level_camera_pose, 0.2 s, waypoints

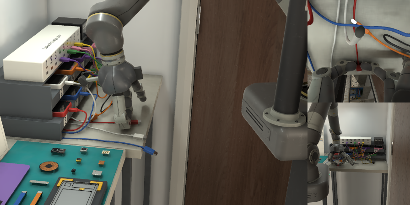R -47 560 1179, 22 97 6, 8 -8 99, 10, tips 0 -18 157, 30 121 160, 0 15 160, -30 119 161. Base. Camera 1415, 2 39 92, 100 -4 0
R488640545522597506508492599010t500500500i500500500m500500500r500500500 B500500500

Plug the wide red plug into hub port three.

R488639545522597506508492599000t500504498i500495504m500492496r500495504
